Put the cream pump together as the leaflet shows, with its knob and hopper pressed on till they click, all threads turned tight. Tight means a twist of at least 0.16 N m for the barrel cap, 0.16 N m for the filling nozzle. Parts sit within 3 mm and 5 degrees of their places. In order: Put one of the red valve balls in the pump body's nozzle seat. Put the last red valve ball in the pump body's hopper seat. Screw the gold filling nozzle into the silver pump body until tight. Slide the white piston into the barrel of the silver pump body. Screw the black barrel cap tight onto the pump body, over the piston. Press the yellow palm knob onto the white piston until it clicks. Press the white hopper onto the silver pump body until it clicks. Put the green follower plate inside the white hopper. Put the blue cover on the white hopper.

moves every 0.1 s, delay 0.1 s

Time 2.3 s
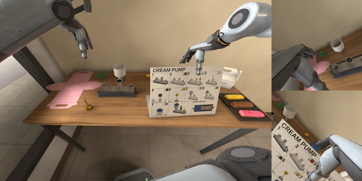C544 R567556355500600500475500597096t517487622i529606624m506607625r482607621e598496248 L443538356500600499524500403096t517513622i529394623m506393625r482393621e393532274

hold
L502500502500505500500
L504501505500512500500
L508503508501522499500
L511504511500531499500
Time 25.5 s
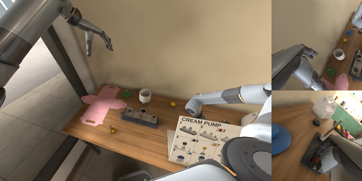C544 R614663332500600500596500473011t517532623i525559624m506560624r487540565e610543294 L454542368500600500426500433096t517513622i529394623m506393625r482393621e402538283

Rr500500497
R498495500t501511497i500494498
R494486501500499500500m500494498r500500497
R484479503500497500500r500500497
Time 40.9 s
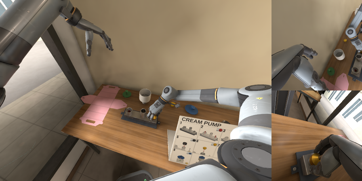C544 R533651339500600500413500451038t516520623i526573624m506575624r486542556e604557301 L454542368500600500426500433096t517513622i529394623m506393625r482393621e402538284

Rt501499500r500499505
R500500500500497500500r500498507
R500500500500485500500r500498507
R500500500500472500500r500499505
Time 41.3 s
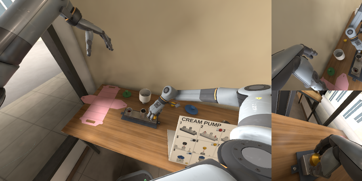C544 R533651339500600500415500447043t516517623i526576624m506576625r487541562e604558302 L454541368500600500426500433096t517513622i529394623m506393625r482393621e402538284

R499500501500460500500r500500504
R499500501500453499500
R499500501500451499500e467500524
R499499501500451499500
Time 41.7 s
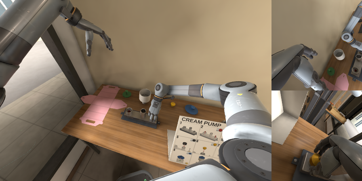C544 R533651339499600500462500407043t517517623i526576624m506576625r487540566e594561310 L454542368500600500426500433096t517513622i529394623m506393625r482393621e402538283

R499499501500451499500i500501500
R500500501500450499500
R499500500500450499500
R498499500501451499500
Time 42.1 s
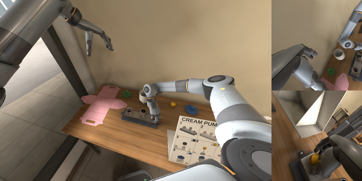C544 R533651339499600500536500407043t517517623i526577624m506576625r487540567e581559318 L454542368500600500426500433096t517513622i529394623m506393625r482393621e402538283

R499500500501451499500
R499500500500450499500
R498499500500450499500e489483505
R498499500501451499500
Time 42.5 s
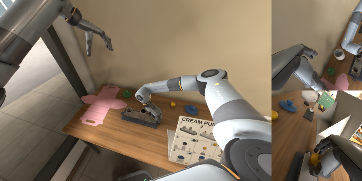C544 R533651339499600500590501457043t517517623i526577624m506576625r487540567e574555321 L454542368500600500426500433096t517513622i529394623m506393625r482393621e402538283

R499500500501451499500
R499500500500451499500
R499500500500452499500
R499500500500452499500
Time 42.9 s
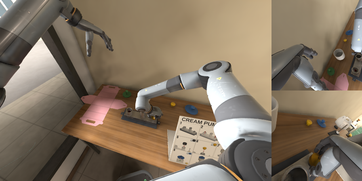C544 R532651340500600500595500531043t517517623i526577624m506576625r487540567e573547322 L454542368500600500426500433096t517513622i529394623m506393625r482393621e402538283

R499499499500451500500e510477494
R500499499501452500500
R500499499501458499500
R500500499500466499500
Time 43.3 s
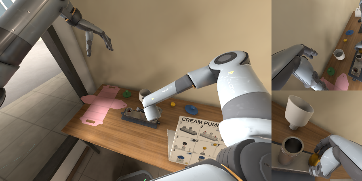C544 R532651339500600500550500587043t517517623i526577624m506576625r487540567e578538319 L454542368500600500426500433096t517513622i529394623m506393625r482393621e402538284

R500500500500480500500
L500500500
hold
hold
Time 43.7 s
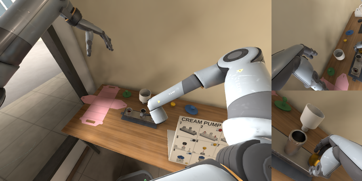C544 R532651339500600500526500596043t517517623i526577624m506576625r487540567e582534317 L454542368500600500426500433096t517513622i529394623m506393625r482393621e402538283

Rt500505500i500495500m500495500
Rt500511500i499490500m500489500
Rt500505500i499495500m500495500
Rt501506499i500499500m500498499r500500499
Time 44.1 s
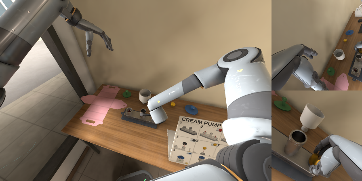C544 R532651339500600500527500596034t516521624i526571624m506572625r487540567e582535317 L454542368500600500426500433096t517513622i529394623m506393625r482393621e402538284

Rt502514497i500498499m500495497r500500497
Rt502523494i499493498m500490496
R500500501500508500500i499492498r500500497
R500500501500522500500t502522494i499490498m500488496r500500497
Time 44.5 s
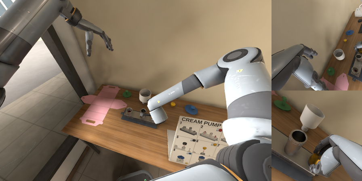C544 R532651339500600500529500596032t517523623i526570624m506572624r487540564e582535317 L454542368500600500426500433096t517513622i529394623m506393625r482393621e402538284

R501500501500535500500r500500497
R501500501500544501500r500500497
R501500501500548501500t502522494r500500497
R502500500500549501500
